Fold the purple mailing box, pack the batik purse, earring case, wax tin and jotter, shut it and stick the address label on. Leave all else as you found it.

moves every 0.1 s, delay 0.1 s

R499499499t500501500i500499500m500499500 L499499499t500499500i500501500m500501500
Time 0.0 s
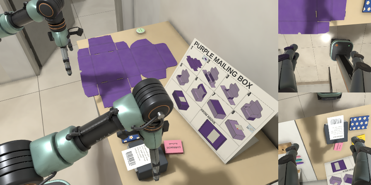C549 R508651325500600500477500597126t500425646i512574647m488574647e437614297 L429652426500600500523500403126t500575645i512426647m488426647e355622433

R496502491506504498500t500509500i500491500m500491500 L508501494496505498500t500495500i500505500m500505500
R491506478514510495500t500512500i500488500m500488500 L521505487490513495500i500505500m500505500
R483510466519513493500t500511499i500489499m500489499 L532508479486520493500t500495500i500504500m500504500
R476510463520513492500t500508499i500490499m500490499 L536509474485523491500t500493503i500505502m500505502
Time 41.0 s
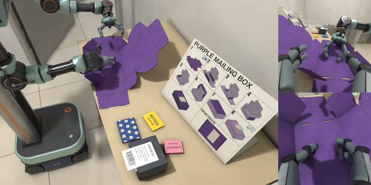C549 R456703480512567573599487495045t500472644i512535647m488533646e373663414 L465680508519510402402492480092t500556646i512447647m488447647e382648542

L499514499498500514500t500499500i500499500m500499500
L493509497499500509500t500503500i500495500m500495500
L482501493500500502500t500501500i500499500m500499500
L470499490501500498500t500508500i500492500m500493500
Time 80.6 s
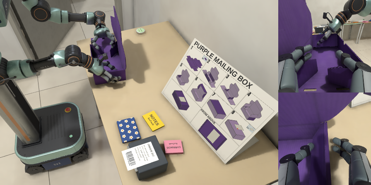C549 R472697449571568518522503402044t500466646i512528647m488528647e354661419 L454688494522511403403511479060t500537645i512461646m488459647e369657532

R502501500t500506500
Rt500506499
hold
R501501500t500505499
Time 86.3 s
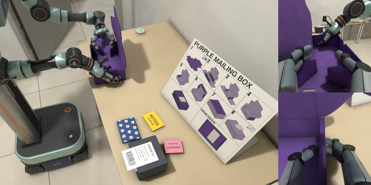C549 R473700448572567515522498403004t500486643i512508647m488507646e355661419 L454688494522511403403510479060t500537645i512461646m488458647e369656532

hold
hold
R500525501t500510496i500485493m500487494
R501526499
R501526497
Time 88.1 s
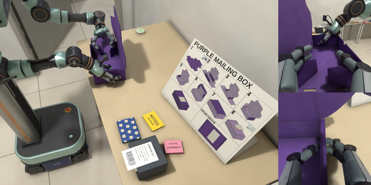C549 R473699448572567515522499402010t500483644i512510647m488510647e353661420 L454687494522510403403510479061t500538645i512461646m488459647e368657532

L497505500
Ri500496498m500496498 L497503500
Rt500502499i500495498m500495498 L498503500
hold
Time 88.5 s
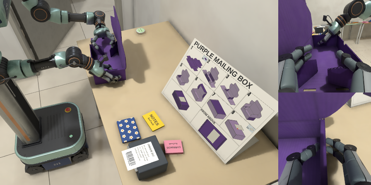C549 R473699448572567515522498402009t500483643i512510647m488509646e353661420 L454687494522510403403510479062t500539645i512461646m488459647e368657532

Rt500502499i500495498
Ri500494498m500494498
R500500501t500502499 L497504500
R500504502i500494497m500494497 L496508499
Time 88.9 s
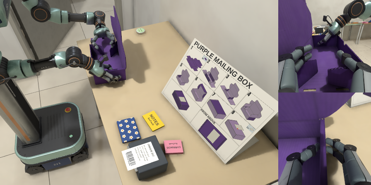C549 R473699448573567515522498402008t500484643i512509647m488509646e353661420 L454687494522510403403510479062t500539645i512461646m488460647e368657532

R500508502i500494497m500494497 L496511499
R499511502i500494497 L496511499
R499513502 L496511500
R499516502i500494498m500494498
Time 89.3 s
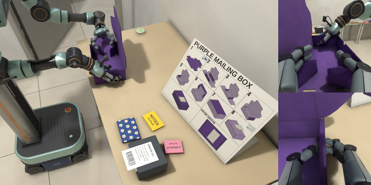C549 R473700448573567515522498402007t500484643i512508646m488508645e354661420 L454687494522510403403510479061t500538645i512461646m488459647e369656532

R499518502
Rt500501500
Rt500497502i500497499m500498499
Rt500501501i500495498m500496499
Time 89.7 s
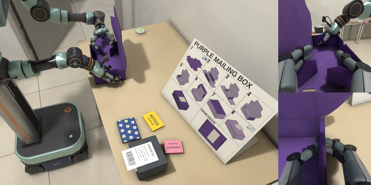C549 R473701448571569515522499402008t500484643i512509646m488509646e355661420 L454687494522510403403510479061t500538645i512461646m488459647e369656532

Rt500506498i500492496m500493497
R500516502t500509497i500491496m500491497
Rt500508497i500490496
hold
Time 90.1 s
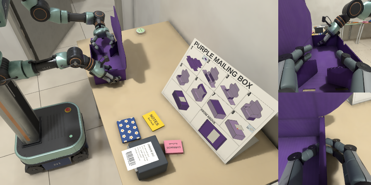C549 R473701448571569515522499403005t500486643i512509646m488508646e355661420 L454687494522511403403510479061t500538645i512461646m488458647e369657532

hold
Rm500491496
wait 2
R500506502t500503499i500495498m500495498 L498507500
R500497502t500501500i500500501m500500501 L500503500
R500495502t500500499i500500499m500499500 L503499501
R500495502t500500499i500499500m500499500 L504495502
Rt500501500 L503494501
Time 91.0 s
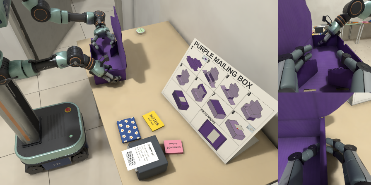C549 R473700449571568515522499402008t500485643i512510647m488510647e354661420 L455687495522511403403510479062t500540645i512461646m488460647e369657532

Ri500498499m500498499
Lt500501500
hold
Rt500502499i500498499m500498498
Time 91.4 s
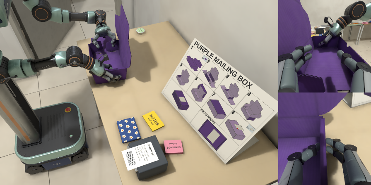C549 R473699449573567515522498402007t500485644i512510646m488510647e353661421 L456686495522510403403510479063t500540645i512461646m488460647e369656532

L499500500
Ri500498499
Rt500502499m500498499
R498499500t500503499
R497498500i500497499m500497499 L498499499
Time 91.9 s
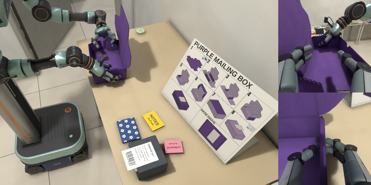C549 R473699449573567515522498402007t500486643i512510646m488509646e353661421 L456686495522509403403510479063t500541645i512461646m488460647e369656532

hold
hold
Rm500497500
hold
Rt500499501i500498500m500499500
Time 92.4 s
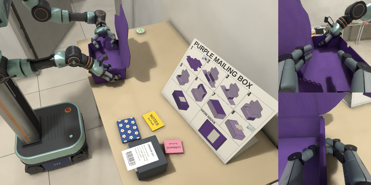C549 R472699449573567515521498402006t500486643i512509646m488509646e352661421 L455686495522509403403510479063t500541645i512461646m488460647e369657532

R500499499499500499500t500503499i500496498m500497498
R500499499498500499500t500507498i500493497m500494497
R499500499t500508497
R499501499499500500500t500508497m500494498
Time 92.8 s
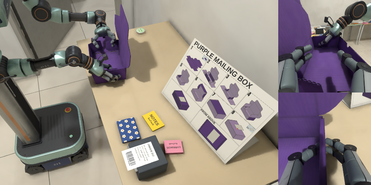C549 R473699449573567514521497402005t500486644i512508646m488508646e352660422 L455686495522509403403510479063t500541645i512461646m488460647e369657532

R499506499i500493498
R500510499
R499513498t500509497i500493497
R499518498t500510496i500492497m500493497
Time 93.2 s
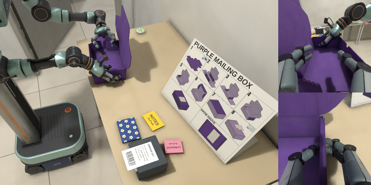C549 R473700449573567514522496402005t500486644i512508646m488507646e353661421 L455685495522509403403510479063t500541645i512461646m488460647e369656532

R499522497
R499524497i500492497
R499524496
hold
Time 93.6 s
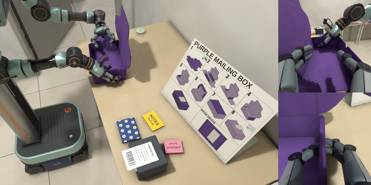C549 R473701449572568514522497402004t500486644i512508646m488507645e354661420 L454685495522509403403510479063t500541645i512461646m488460647e369656532

hold
hold
R499524497
R499526497t500509497i500493497
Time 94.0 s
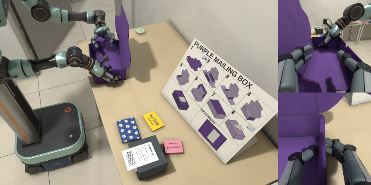C549 R473701449572568513521497402004t500486644i512508646m488507645e355661420 L454685495522509403403510479063t500541645i512461646m488460647e369656532

R499527497
R500528497t500508498m500495498
Rt500507498i500494498
R500527497
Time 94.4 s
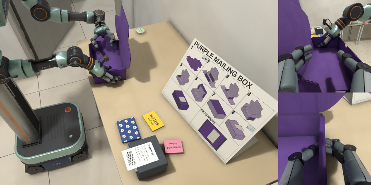C549 R472701448571569513522497402005t500485644i512508646m488507645e355661420 L454685495522509403403510479063t500541645i512461646m488460647e369656532

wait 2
L498498512502500494500
L493495524503500488500
L493498525503500489500
L498502517
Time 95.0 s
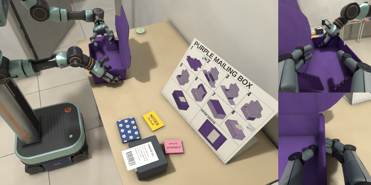C549 R472701449571569513522497402005t500485644i512508646m488507645e355661421 L452684501523509403404521480063t500541645i512461646m488460647e366657536

L502506507500500499500
L505508502
L505510499
L505511499t500501501
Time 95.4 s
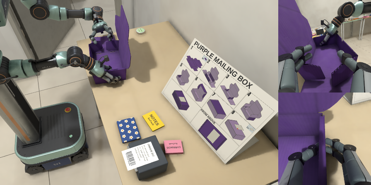C549 R472701449571570513521497402005t500485644i512508646m488507645e355661421 L451685505523509403405524479061t500539645i512461646m488460647e367657538

L503510499
L502509498t500505501
hold
Lt500507500
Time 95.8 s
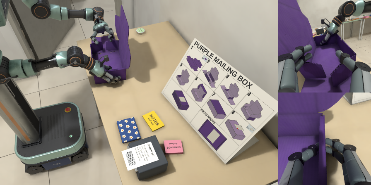C549 R472701449571570513521497402005t500485644i512508646m488507645e356661421 L452686505523509403405523480059t500537645i512461646m488460647e368656538

hold
Lt500508500
R500525497t500505498i500496498m500497499 Lt500508500
R500520498502500496500t500502500i500499500m500499500 Lt500509500
R499513499504500496500t500499500i500501500m500501500
R500505500505500496500t500498500i500502500m500502500 Lt500509500
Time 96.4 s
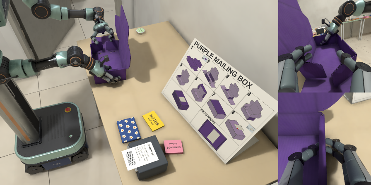C549 R472701449569571514521498402007t500485645i512509646m488508646e355661420 L453686505523509403405522480062t500540645i512461646m488460647e368656538

R500496500506500495500t500500499i500499500m500499500
R498477499508500497500t500499500i500500499m500500499
R495459497511500501500t500496500i500503500m500503499 L497507498t500511500i500495500m500496499
R494456496516499506500t500485501i500517500m500517500 L496501493501500502500t500519499i500488500m500489499
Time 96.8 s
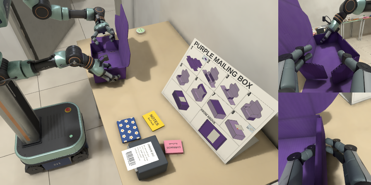C549 R471693448569569520520508402011t500482645i512510646m488510645e355661417 L453686505523510403404521480066t500542646i512460646m488460647e368656538

R495465495520498509500t500474500i500525501m500525501 L496493486502499506500t500521499
R495472494521498511500t500476500i500526500m500526501 L497487481503498508500t500517498m500493500
R494473494521496511500t500501500i500504500m500504500 L499482483504499507500t500495500i500505500m500506500
R494481495517487507500t500501500i500504500m500504500 L497486500507500502500t500480501i500512500m500512500
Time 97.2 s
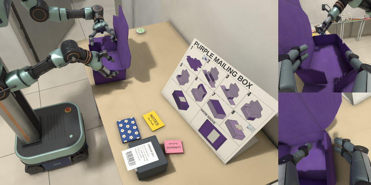C549 R469679447557569545521541411053t500463646i512533647m488533647e365660391 L452681498522518404403511480086t500557645i512453647m488454647e364659533

R495491495512477502500t500494500i500510500m500510500 L494491518511501496500t500480501i500512500m500512500
R495496495509472499500t500491500 L493494528514501493500i500505500m500505500
R495496495509470498500 L493494530515502492500i500505500m500505500
R496496495509471498500 L493494529515502492500t500497500i500504500
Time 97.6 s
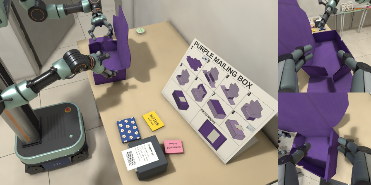C549 R467677446537562569548550428070t500455646i512543647m488543647e376647365 L450679508523532408404522484062t500541646i512462647m488462647e361659538

R496496495510468498500 L493493532517502492500t500496500i500504500
R495495496512466497500 L492493534518503491500t500493500i500505500m500504500
R495498500514469489500 L492500538521509485500t500490500i500505500m500505500
R495504504515477480500 L491509539525518479500t500495500i500505500m500505500
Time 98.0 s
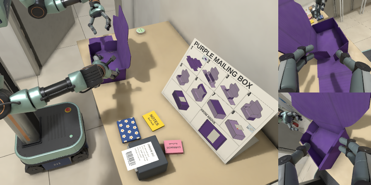C549 R465676444506548588577554466072t500455646i512544647m488544647e387646365 L448678522524552418408539498050t500534646i512467647m488467647e359658546

R495509507515482475500 L491514540528523476500t500495500i500505500m500505500
R496510507516483473500 L491515540529525475500t500494498i500505499m500505499
R497510507516482474500 L491515539528525475500t500498500i500502500m500502500
R498510507516483474500 L491515539528525475500
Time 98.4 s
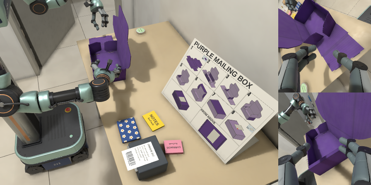C549 R463679447496527596596526497072t500455646i512544647m488544647e389651374 L445684539521573435434559546039t500528645i512472646m488472646e358656553

R498510507516483473500 L491516539529525475500t500501501
R497511507516483474500 L490516538529524475500
R497514506510488482500 L493511526520517483500
R498518506504495492500 L496504511
